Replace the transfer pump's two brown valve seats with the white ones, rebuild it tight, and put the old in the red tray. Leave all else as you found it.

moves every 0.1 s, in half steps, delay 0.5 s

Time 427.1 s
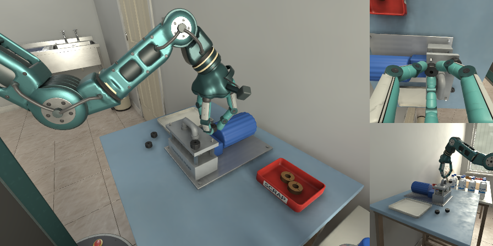C531 R515562355500600500400500494020t500482652i515509652m483510652e440530335

R500512500
R501522498
R501526498
R500524500
R500518500
R500512500
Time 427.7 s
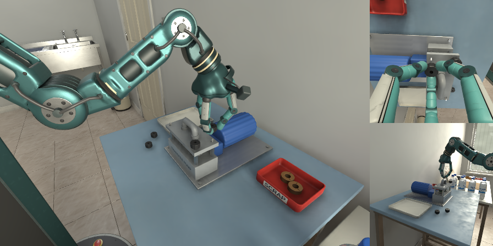C531 R516562355500600501400500494020t500482652i515509652m483510652e440530335

R500510500
R500508500498504499500
R498504499500532500500
R498500499500562500500
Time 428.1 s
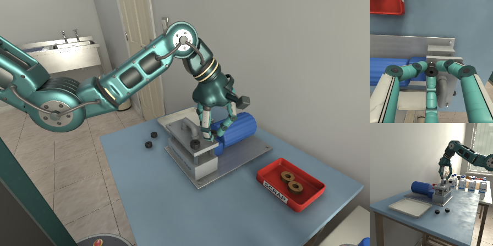C531 R516567355500600500400500494020t500482652i515509652m483510652e439531335

R498500499499574502500
R498500499499576502500
R500500500500576500500
R500500500498570499500
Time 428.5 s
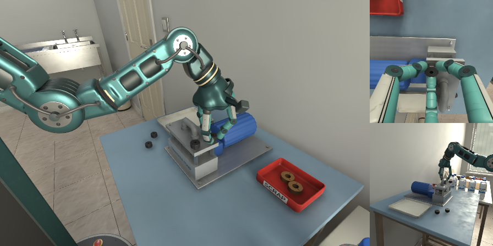C531 R516569355500600500400500499020t500482652i515509652m483510652e438532335

R500500500498544499500
R500500500500516500500
hold
hold
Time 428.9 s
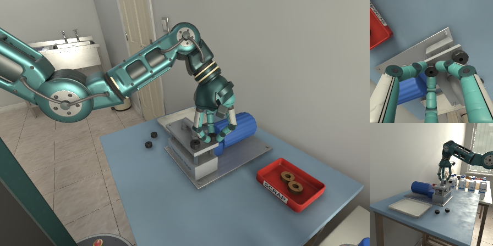C531 R516569355500600500414500552020t500482652i515509652m483510652e441529339

Rt500505498i494496497m506496497
Rt500499500i499500500m501500500
Ri501500500m499500500
Rt500498500i501501500m499501500
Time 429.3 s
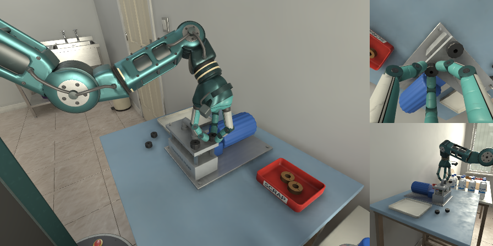C531 R516569355500600500431500573020t500482652i515509652m483510652e444525342

Rt500498500i502501500m498501500
Rt500497500i502501500m498501500
Rt500494500i506503500m494503500
Rm496502500
Rt500496500
hold
R500490500
R499472502
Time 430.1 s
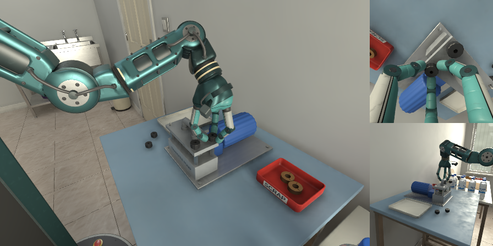C531 R516569355500600500431500573026t500479652i518510653m481511652e444525342

R494450508
R485432521
R471438544
R452468568
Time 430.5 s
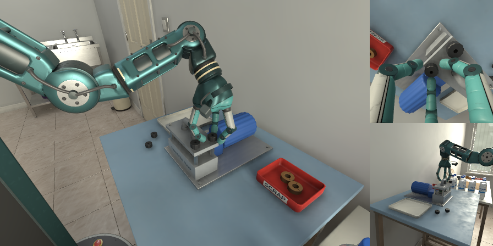C531 R516569355500600500431500573036t500474652i523513653m477513652e444525342

R441498580
R438518583499502502500
R434528581
R430532575
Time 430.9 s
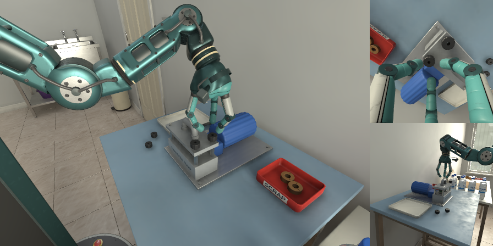C531 R514559357500600500431500573036t500473652i523513653m477513652e445524344

R427530568502496501500
R422530565502492501500
R419532562500488500500
R416534554500484500500
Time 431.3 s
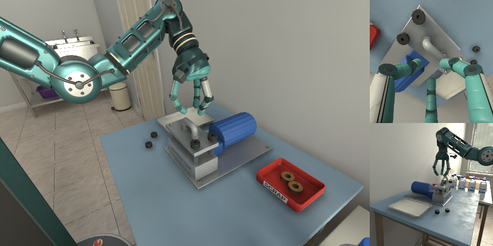C531 R502557373500600500432500573037t500473652i523513653m477513652e440525352

R419544548
R429560542502504501500
R448572532501514503500
R468574519501516503500
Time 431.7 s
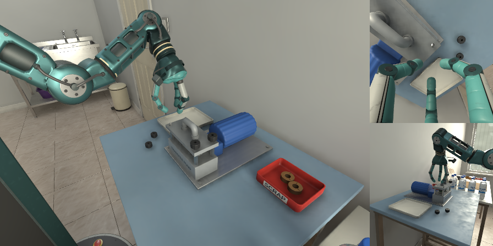C531 R486564389500600500430500571037t500473652i523513653m477513652e430528358

R484570510500512500500
R493560505500506500500
R497540501
R500516500
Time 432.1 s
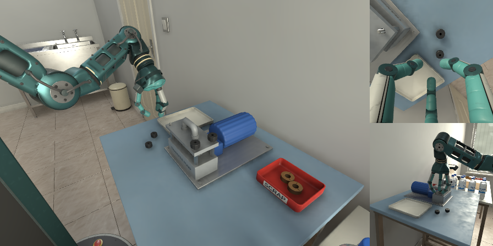C531 R469574400501600500426501567037t500473652i523513653m477513652e419532360

R501504498
hold
hold
hold
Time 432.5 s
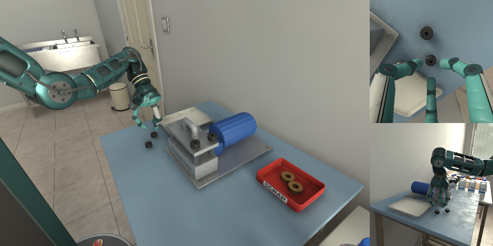C531 R464589403500600499432500574037t500473652i523513653m477513652e417533361

R500514500
R500530500
R500532500
R500526500
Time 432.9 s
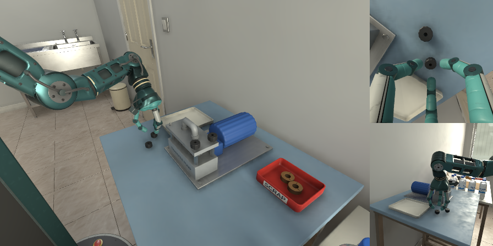C531 R464592403500600500432500574037t500473652i523513653m477513652e417533361

R500514500
R500504500
hold
hold
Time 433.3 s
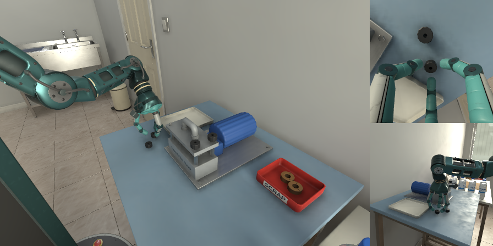C531 R464596403500600500432500574037t500473652i523513653m477513652e417532361

Rt500505500i495497500m504498500
hold
Rt500505500m504498500
Rt500505500i495497500m504498500
Rt500505500i495497500m504498500
Rt500505500i495497500m504498500
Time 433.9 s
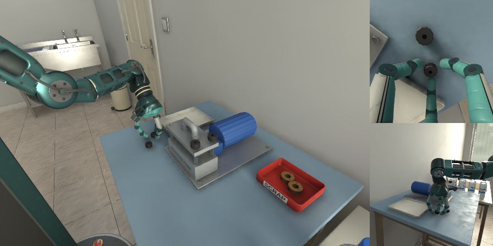C531 R464598403500600500432500574037t500473652i523513653m477513652e417532361

Rt500500499i498499500m499500500
Rt500504498i494497497m506497497
Rt500509496i489494494m511494494
hold
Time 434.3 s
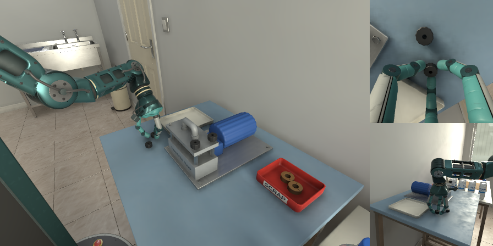C531 R464598403500600500432500574026t500479653i518510653m481511652e417532361

R503490499i491495495
R504472497501498498500m510494496
R513454493501490498500
R528442485500478500500
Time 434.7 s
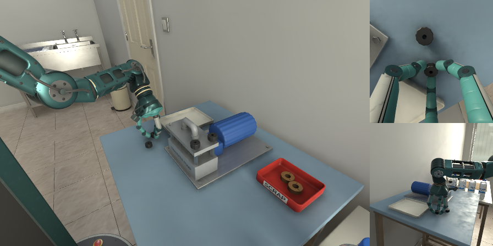C531 R464598403500600500432500574022t500481653i516509653m481511653e417532361

R540438478500468500500
R546444476500464500500
R546448476500464500500
R546450476500464500500
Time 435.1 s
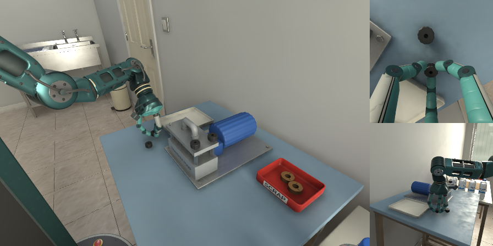C531 R464596403500600500432500573020t500482652i515509652m482510652e417533360

R546452476500466500500
R546452476500466500500
R547450474498464499500
R547452474498464499500
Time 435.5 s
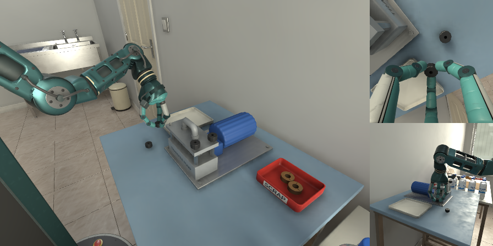C531 R472583399500600500418500557020t500482652i515509652m482510652e418534356

R544456475500464500500
R544458475500464500500
R540472478501468498500
R531496484501476498500
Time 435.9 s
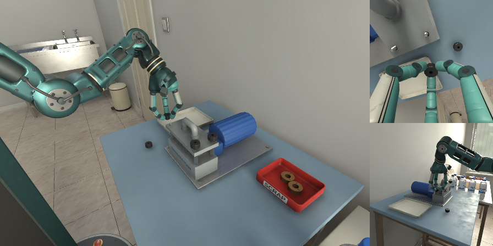C531 R482572394500600501406500533020t500482652i515509652m482510652e423534353

R519508489500486500500
hold
hold
hold
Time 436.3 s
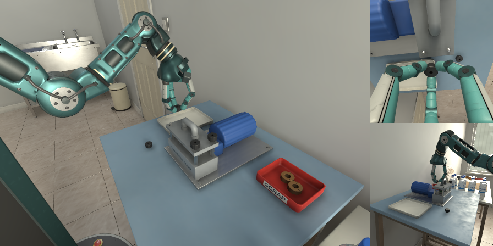C531 R492562388500600500400500506020t500482652i515509652m482510652e429532351

R501512498
R502522496
R501524498
R500522500
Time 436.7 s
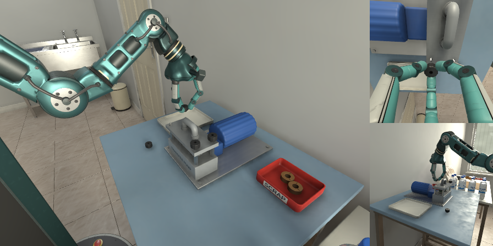C531 R497562386500600500400500494020t500482652i515509652m482510652e431532349

R500518500
R500514500
R500510500
R500508500500504500500
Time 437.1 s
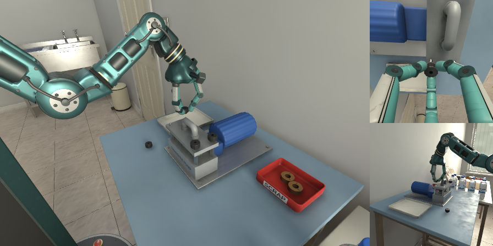C531 R497564386500600500400500494020t500482652i515509652m482510652e431532348

R500504500500532500500
R500500500500562500500i490495495m510493495
R500500500500574500500i491495496m509493495
R500500500500576500500m509493495
